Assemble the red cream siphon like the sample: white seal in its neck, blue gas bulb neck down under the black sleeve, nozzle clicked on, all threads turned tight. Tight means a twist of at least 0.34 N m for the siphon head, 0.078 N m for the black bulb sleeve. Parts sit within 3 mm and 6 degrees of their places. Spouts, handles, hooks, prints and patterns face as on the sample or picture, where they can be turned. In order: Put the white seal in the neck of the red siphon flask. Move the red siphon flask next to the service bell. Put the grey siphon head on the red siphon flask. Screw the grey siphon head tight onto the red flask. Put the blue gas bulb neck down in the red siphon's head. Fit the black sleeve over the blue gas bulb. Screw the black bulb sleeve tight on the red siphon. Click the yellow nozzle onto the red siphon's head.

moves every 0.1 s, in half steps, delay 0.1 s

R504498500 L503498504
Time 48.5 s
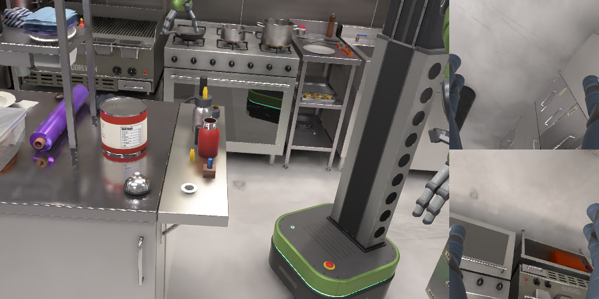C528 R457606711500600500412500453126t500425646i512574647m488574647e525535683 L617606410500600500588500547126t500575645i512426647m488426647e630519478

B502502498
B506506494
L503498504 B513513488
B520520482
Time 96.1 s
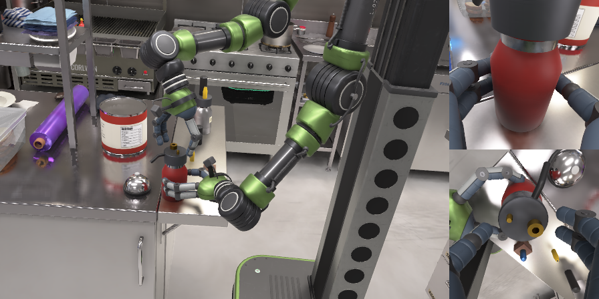C528 R480624480496600502411495546068t500456645i512542646m488542646e533553543 L481649479413517546547500588057t500538645i512463646m488463646e568573467

R503496504499360497500
R503496502501360498500
R503496504500360500500
R503496502500360500500
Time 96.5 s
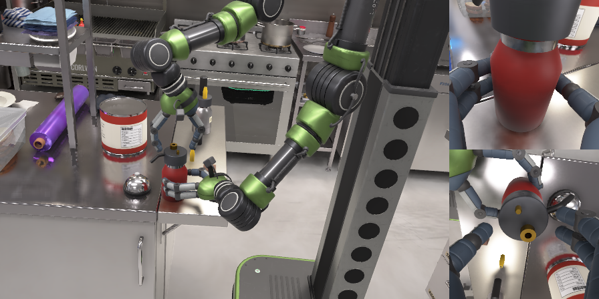C528 R480624480496600499405496468068t500456645i512542646m488542646e526541532 L481649479413517546547500588057t500538645i512463646m488463646e568573467

R503498504500360500500
R503498504501360498500
R503498504500360500500
R503498504502360501500
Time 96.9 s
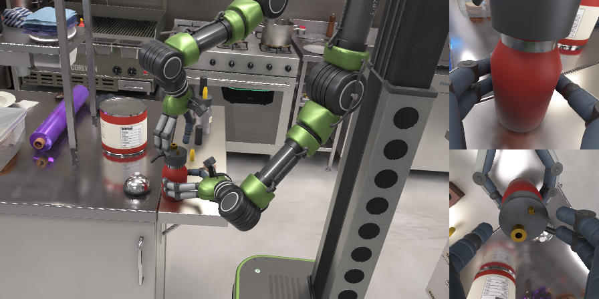C528 R480624480499600496457496410068t500456645i512542646m488542646e527537526 L481649479413517546547500588057t500538645i512463646m488463646e568573467

R503498504502360501500
R503498504502360501500
R501498503500360500500
R501498503500360500500
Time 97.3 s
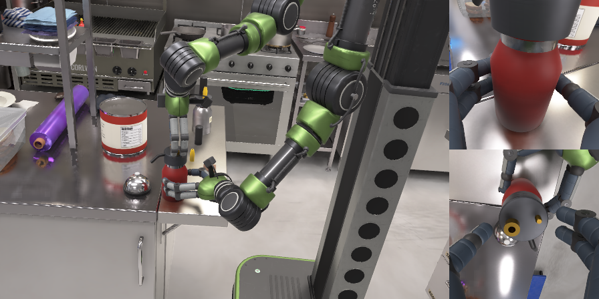C528 R480624480502600496535495407068t500456645i512542646m488542646e537547530 L481649479413517546547500588057t500538645i512463646m488463646e568573467

R501498503499364502500
R503498504501376503500
R501502503501394503500
R501512503499418502500
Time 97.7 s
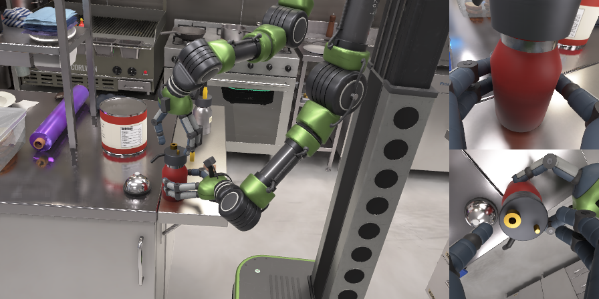C528 R480624480504600498590495457068t500456645i512542646m488542646e546558540 L481649479413517546547500588057t500538645i512463646m488463646e568573467

R501526503499438497500t500505500i500496500m500496500
R501532503498460492500t500503500i500499500m500499500
R499530502497474485500t500507500i500495500m500495500
R499520502t500503500m500497500
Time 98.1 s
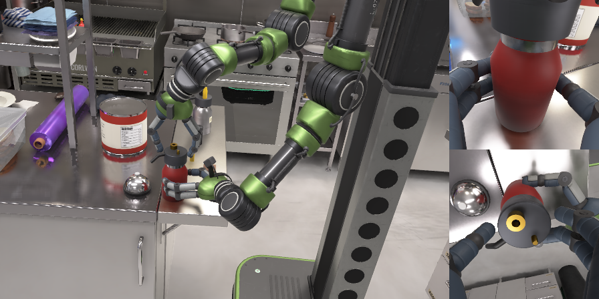C528 R480628480507600500599493490063t500460645i512540646m488540646e548561544 L481649479413517546547500588057t500538645i512463646m488463646e568573467

Rt500505500i500495500m500495500
Rt500505500i500495500m500495500
Rt500500501i500495500m500495500
Rt500504500i500497500m500497500
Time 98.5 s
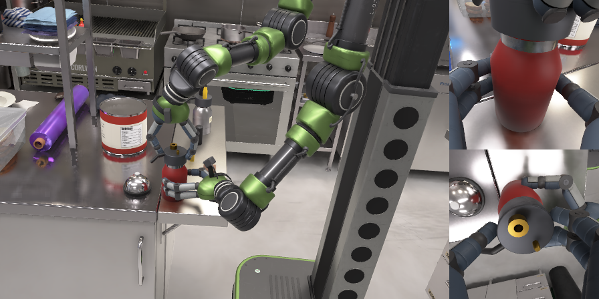C528 R480630480512599500599488494055t500464645i512535647m488536647e547560544 L481649479413517546547500588057t500538645i512463646m488463646e568573467

Rt500513498i500492499m500492499
R502500501500512500500t500522494i500486497m500486497
R501500503500534500500t500523494i500485497m500484497
R503500502501566498500t500523493i500483496m500482496
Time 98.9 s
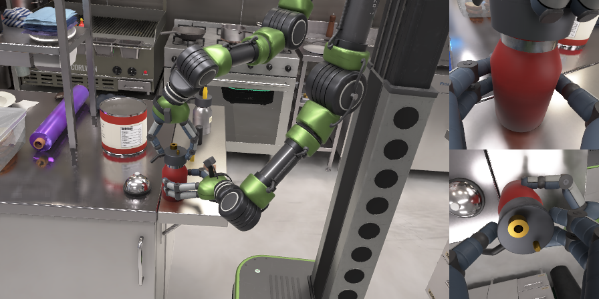C528 R480630480512599499599488491051t500466645i512534646m488534646e546560544 L481649479413517546547500588057t500538645i512463646m488463646e568573467

R505500503500600500500t500523494
R505500503500624500500t500522494
R505500503500636500500
R503498502502640501500
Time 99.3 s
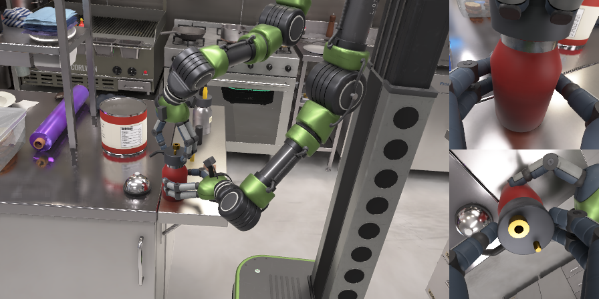C528 R480630480510599493579488441051t500466645i512533646m488534646e544557540 L481649479413517547547500588057t500538645i512463646m488463646e568573467

R503498502502642501500
R504498500502642501500
R504498500500644500500
R503498499501642498500
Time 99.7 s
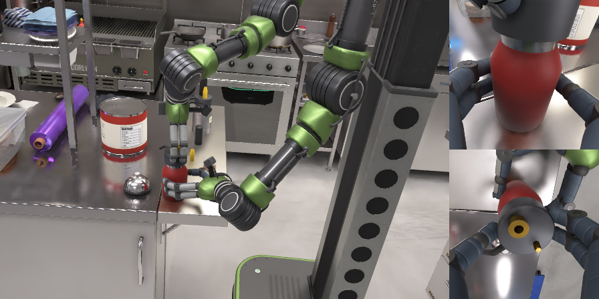C528 R480630480501599488513488402051t500466645i512533646m488534646e537549533 L481649479413517547547500588057t500538645i512463646m488463646e568573467

R502498501501642498500
R502498501501642498500
R502498501501644498500
R502498501501644498500
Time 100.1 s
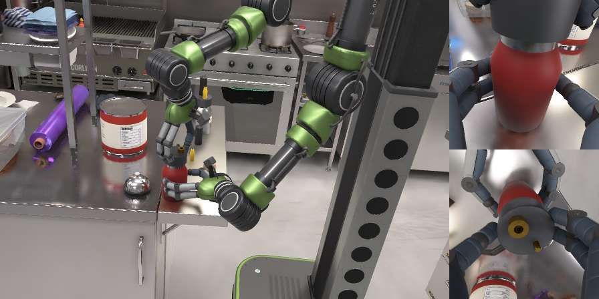C528 R481630480492599491438488423051t500466645i512533646m488534646e530543530 L481649479413517547547500588057t500538645i512463646m488463646e568573467

R502498501501644498500
R502498501500642500500
R501500503500642500500
R501498503498642499500
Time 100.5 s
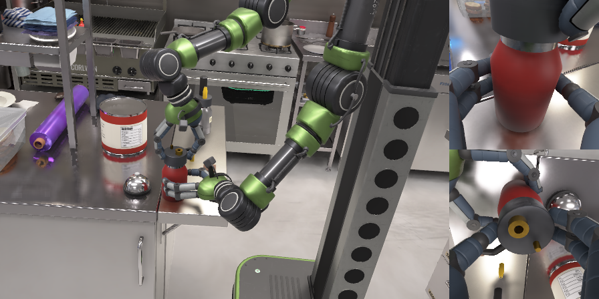C528 R481630479488599500401488491051t500466645i512533646m488534646e529545534 L481649479413517547547500588057t500538645i512463646m488463646e568573467

R499498502498644499500
R501500503498644499500
R499500502500644500500
R501498503499644502500
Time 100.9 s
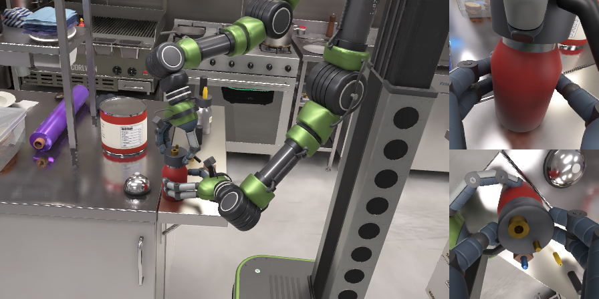C528 R480630479491599509426488566051t500466645i512533646m488534646e534553542 L481649479413517547547500588057t500538645i512463646m488463646e568573467

R501498503499644502500
R501498503499642502500
R501500503499642502500
R501498503499630502500t500511498i500492499m500491499
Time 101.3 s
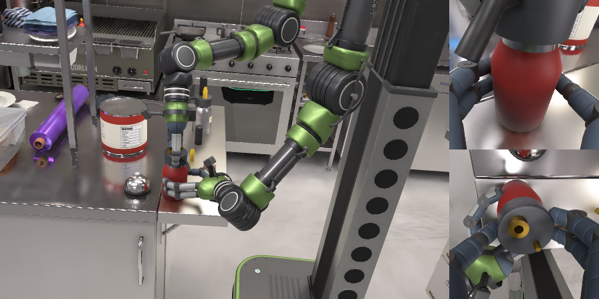C528 R480630480500599513496487599051t500466645i512533646m488534646e541559547 L481649479413517547547500588057t500538645i512463646m488463646e568573467

R502498501499610502500t500501500i500500501m500500501
R502498501499576502500t500499500i500502500m500502500
R502498501499544502500t500498500i500503500m500503500
Rt500497500i500504500m500504500
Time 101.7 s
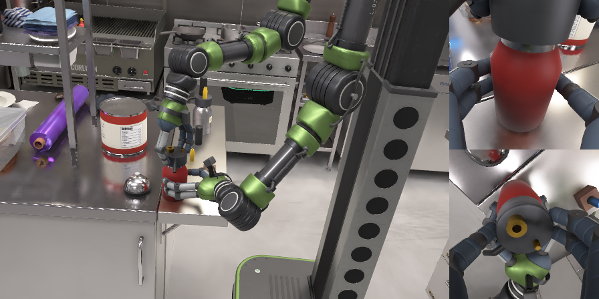C528 R480630480507599510552487584055t500463645i512535647m488535647e546562549 L481649479413517547547500588057t500538645i512463646m488463646e568573467

Rt500494500i500507500m500507500
Rt500493501
Rt500496501
R502498501
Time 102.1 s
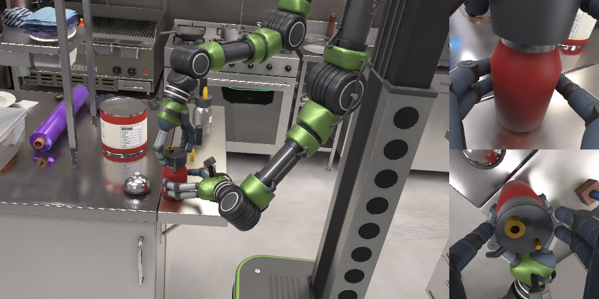C528 R480630480507599510556488582068t500456646i512542647m488542647e547562549 L481649479413517546547500588057t500538645i512463646m488463646e568573467

R502490501494498503500
R502478501489494508500
R503468504489482508500
R503466504493466505500
R503474502497446501500
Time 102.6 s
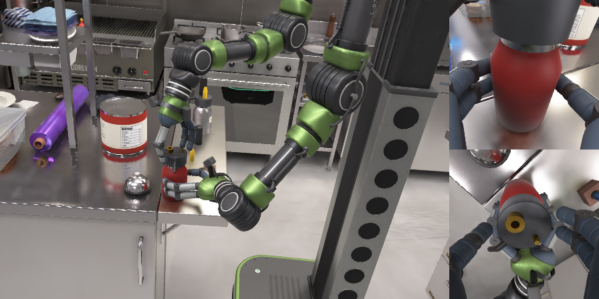C528 R480628479504600506554493584069t500456646i512542647m488543647e549564552 L481649479413517546547500588057t500538645i512463646m488463646e568573467

R503486502498426499500
R502494501500404500500
R502498501500384500500
R503498499498370499500
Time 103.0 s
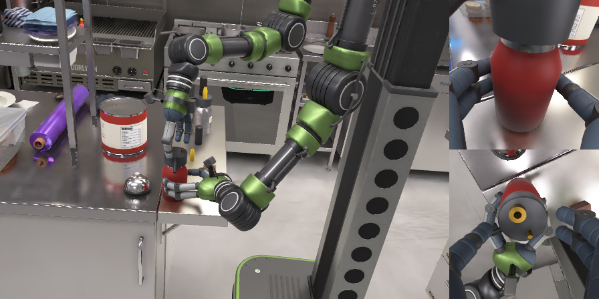C528 R480625480501600506519494598069t500456646i512542647m488543647e547563552 L481649479413517546547500588057t500538645i512463646m488463646e568573467

R502498501498366499500
R502498501498364499500
R502498501498364499500
R503498502498364499500
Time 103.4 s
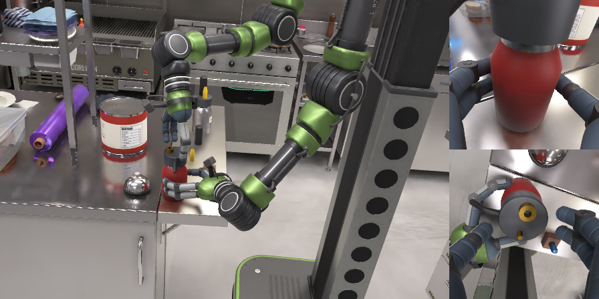C528 R480625480497600505447494585069t500456646i512542647m488543647e538558547 L481649479413517546547500588057t500538645i512463646m488463646e568573467

R503498502499364497500
R503496502501366498500
R503496504501366498500
R503496504501366498500
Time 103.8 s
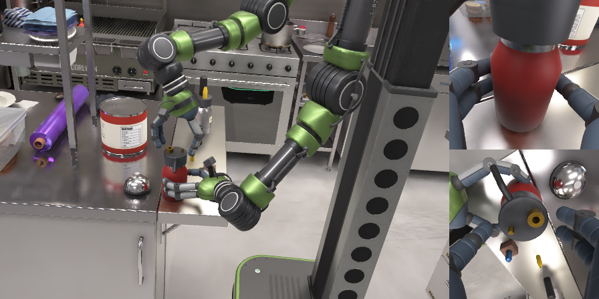C528 R480625480494600501403494523069t500456646i512542647m488543647e530548538 L481649479413517546547500588057t500538645i512463646m488463646e568573467

R503498504501364498500
R503498502500364500500
R503498504500364500500
R503498504500364500500
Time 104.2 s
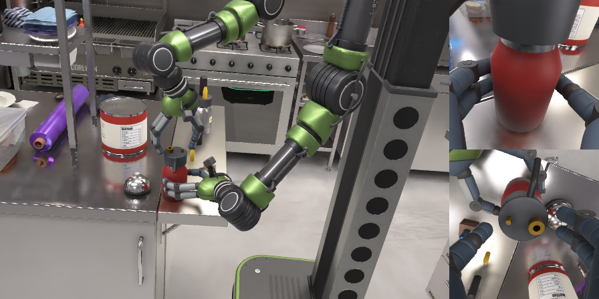C528 R480625480495600497414494449069t500456646i512542647m488543647e526538529 L481649479413517546547500588057t500538645i512463646m488463646e568573467

R503496504501364498500
R503498504501364498500
R503498504502366501500
R501498503502366501500
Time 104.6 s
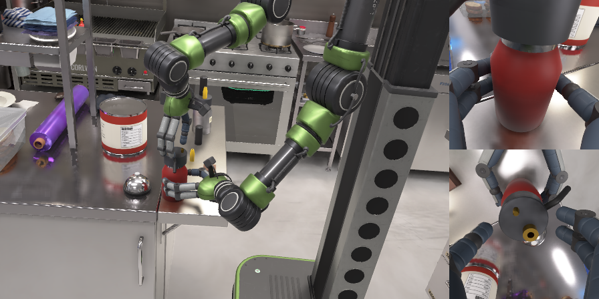C528 R480625480499600494475494403069t500456646i512542647m488543647e531541528 L481649479413517546547500588057t500538645i512463646m488463646e568573467

R501498503502368501500
R501498503502380501500
R503500504500396500500
R501512503499418502500
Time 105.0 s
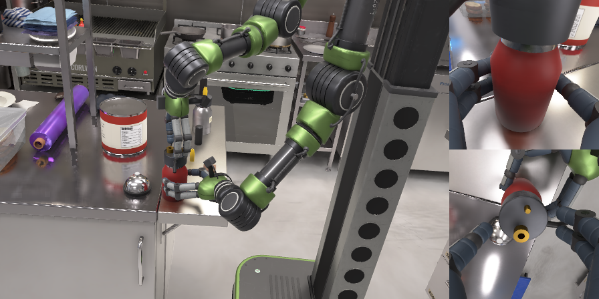C528 R480625480503600495548494412069t500456646i512542647m488543647e540551533 L481649479413517546547500588057t500538645i512463646m488463646e568573467

R501526503500438500500t500504500i500496500m500496500
R501534503496460495500t500511500i500490500m500489500
R501532503491476491500t500505499i500496499m500496499
R501520503491488491500i500498500m500498500
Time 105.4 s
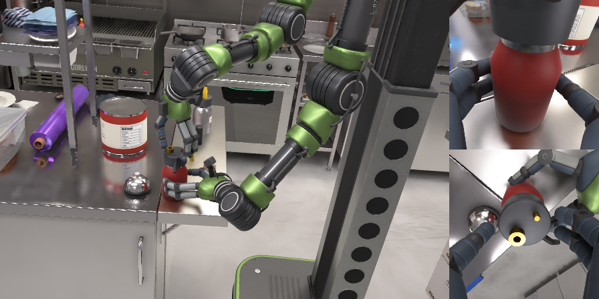C528 R480628480505600497579494439061t500460646i512539647m488539647e544555537 L481649479413517546547500588057t500538645i512463646m488463646e568573467

Rt500503500i500498500m500498500
Rt500512498i500491499m500491499
Rt500520495i500485497m500485497
Rt500522494i500483497m500482497
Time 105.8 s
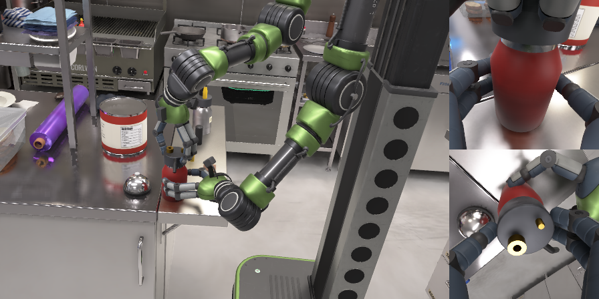C528 R480630480510599494581488443053t500465645i512535646m488535647e543556539 L481649479413517546547500588057t500538645i512463646m488463646e568573467

Rm500483497
R503498502500510500500t500522494i500482496m500482496
R503498502500530500500
R503500502500558500500t500521495i500484497m500483497
R503500502500588500500
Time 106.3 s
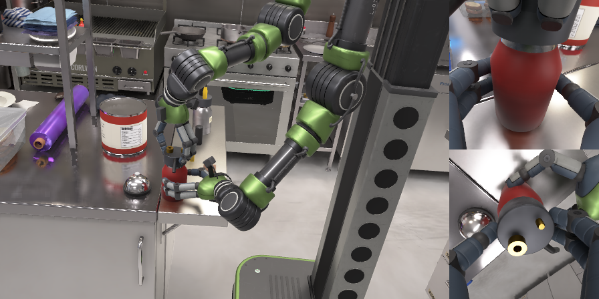C528 R480631480510599493578488439050t500466645i512534646m488534646e543555538 L481649479413517546547500588057t500538645i512463646m488463646e568573467

R503500502500610500500
R504500500500622500500
R504498500502624501500
R504500500502626501500
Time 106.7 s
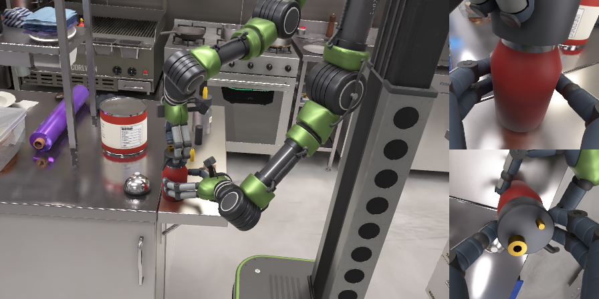C528 R480631480505599488535488407050t500466645i512534646m488534646e538550534 L481649479413517547547500588057t500538645i512463646m488463646e568573467

R503500502500626500500t500520495i500485497m500485497
R503500502500626500500
R504500500501626498500
R503500499501626498500
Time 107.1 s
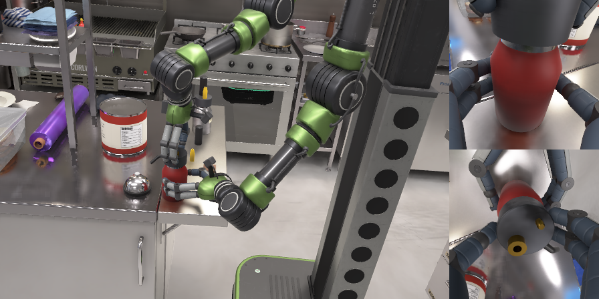C528 R480631480495599488466488407050t500466645i512534646m488534646e532544530 L481649479413517547547500588057t500538645i512463646m488463646e568573467

R502498501501622498500
R502500501500614500500
R502500501498602499500
R502498501498590499500
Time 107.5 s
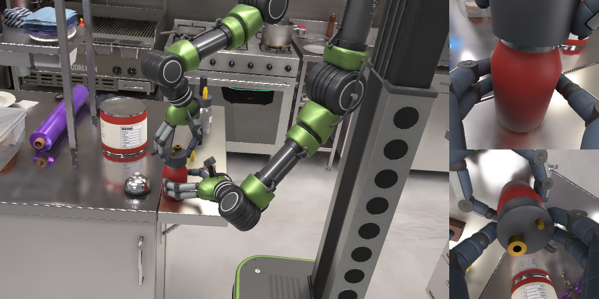C528 R480631480489599495414488450050t500466645i512533646m488534646e528542531 L481649479413517547547500588057t500538645i512463646m488463646e568573467

R502498501498582499500
R502498501498576499500
R502498501498574499500
R502498501500574500500
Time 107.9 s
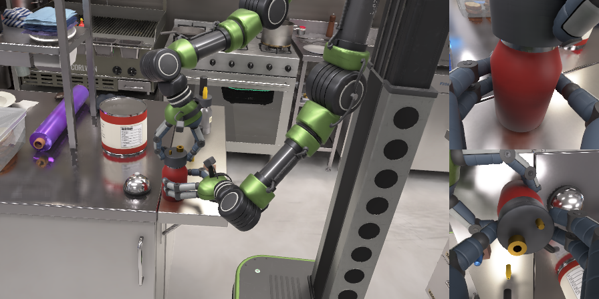C528 R480631480488599500401488497050t500466645i512534646m488534646e530546535 L481649479413517547547500588057t500538645i512463646m488463646e568573467

R502498501500574500500
R502498501500572500500
R502498501498572499500
R502498501498572499500
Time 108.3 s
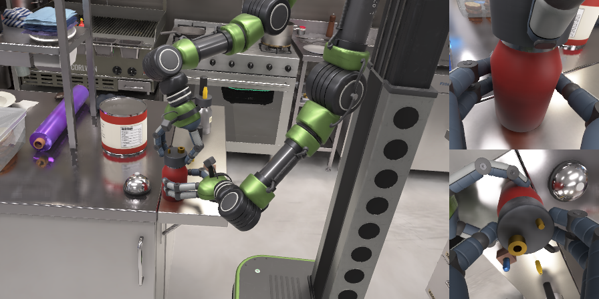C528 R480631479489599505408488538050t500466645i512534646m488534646e532550539 L481649479413517547547500588057t500538645i512463646m488463646e568573467

R502498501498574499500
R502498501500574500500
R502498501500572500500
R502498501500572500500
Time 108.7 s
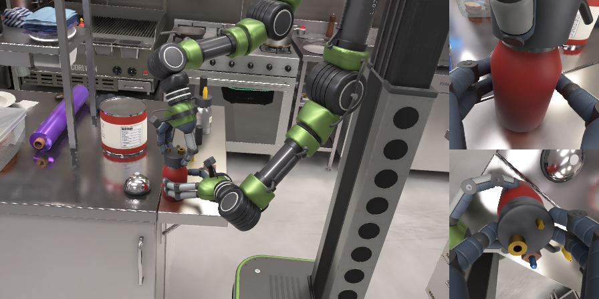C528 R480631479492599509431488572050t500466645i512534646m488534646e536555543 L481649479413517547547500588057t500538645i512463646m488463646e568573467

R502498501499574502500
R500498500499574502500
R502498501497566501500
R500498500497552501500
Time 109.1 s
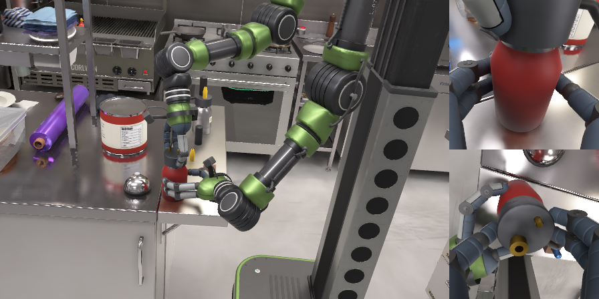C528 R480631479496599512465488593050t500466645i512534646m488534647e540558546 L481649479414517547548500588057t500538645i512463646m488463646e568573466

R502498501498540499500
R502498501500488500500 L502498501500500500500
hold
hold
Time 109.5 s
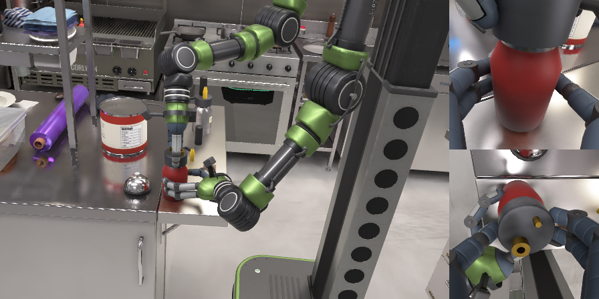C528 R480631479499599512485488598051t500466645i512534646m488535647e541559547 L481649479414517548549500587057t500538645i512463646m488463646e567573466

hold
hold
R503480504t500511498i500492499m500491499
R503458504t500501500i500499500m500499500
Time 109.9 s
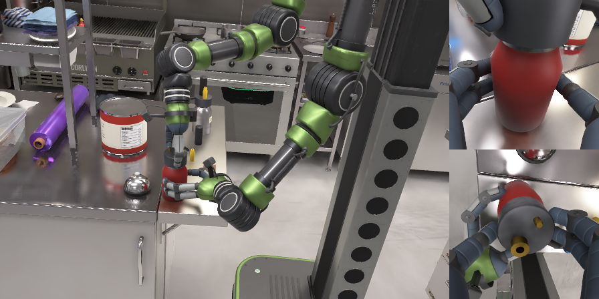C528 R480631479497599512476488596051t500466645i512534646m488534647e541559547 L481649479413517547548500588057t500538645i512464646m488464646e568573467

R502432501500498500500t500499500i500501500m500501500
R503414502502490501500t500503500i500497500m500497500
R516420504505464503500t500511498i500491499m500491498
R530430508510436506500t500519495i500485497m500484497
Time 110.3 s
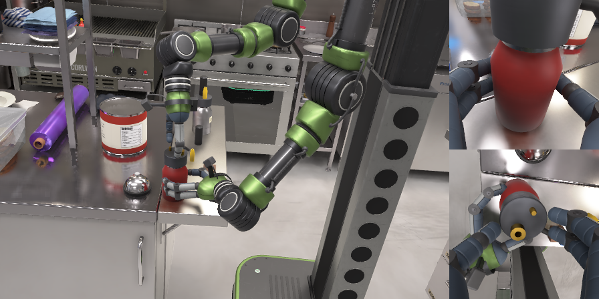C528 R480622479497599512474488596051t500466645i512534646m488534647e541559548 L481649479414517547548500588057t500538645i512464646m488464646e568573467

R546454512519414511500t500501501i500498500m500498500
R555478517527406517500t500500502i500497501m500495501
R558502519531406526500t500499503i500498502m500498502
R556518519532408536500i500497501
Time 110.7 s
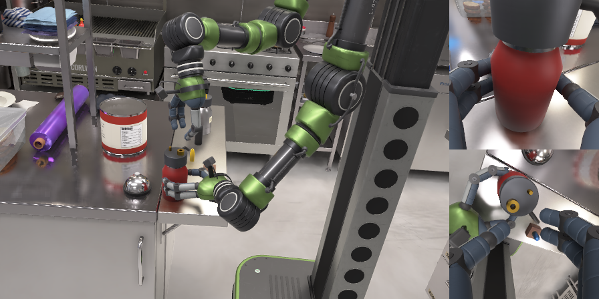C528 R486613481485597517439478576034t500475644i512525646m488525646e544560546 L481649479414517548548500588057t500538645i512464646m488464646e568573466

R550530521529410543500t500504500i500495500m500495500
R544536524522410547500t500506499i500495499m500495499
R538540526513408546500t500514495i500489496m500489496
R535540528506404542500t500503499i500497499m500497499
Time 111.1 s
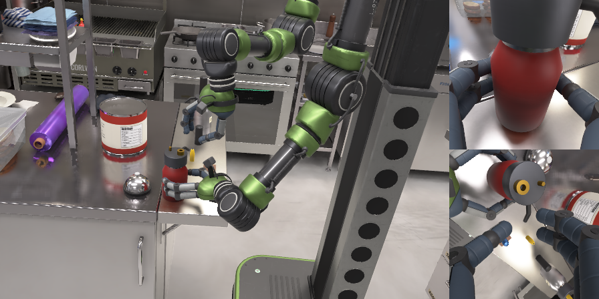C528 R493617484454587517418451531024t500479645i512520646m488520647e555565550 L481649479414517548548500588057t500538645i512464646m488464646e568573466

R531542531502402533500t500497501i500501501m500502501
R525544532500398521500i500504502
R521544532501398503500t500496502
R518544533507398488500
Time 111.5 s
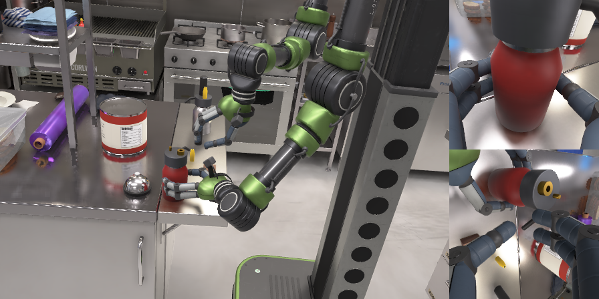C528 R498624488436576487426435485019t500482645i512518646m488518646e568571565 L481649479414517548548500588057t500538645i512464646m488464646e568573466

R515540531516402475500
R513538530526404469500
R510534528537408466500
R509532530545410468500
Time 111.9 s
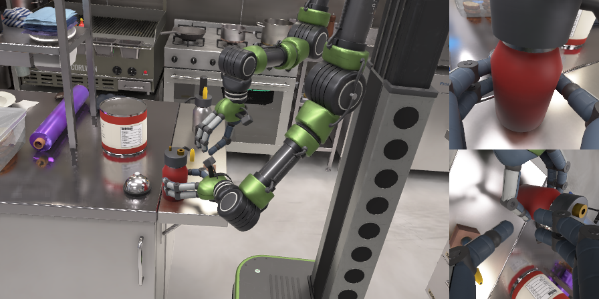C528 R500631492460583462441444442022t500480646i512519646m488519646e568572569 L481649479414517548548500588057t500538645i512464646m488464646e567573466

R507530533551412474500
R505528540555412480500
R503520545552410488500
R501514551549412495500
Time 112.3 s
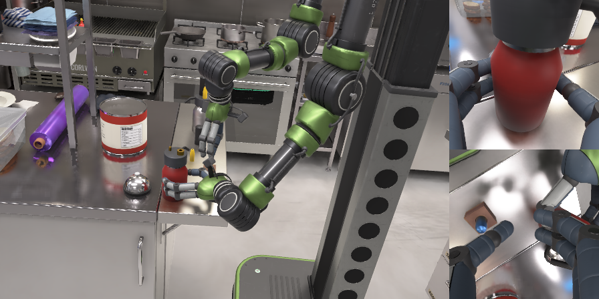C528 R502637498492596474473473408022t500480646i512519646m488519646e559569560 L481649479414517548548500588057t500538645i512464646m488464646e568573466

R499506555538418501500
R499500552528428504500
R500502541517444503500
R502506529508460502500
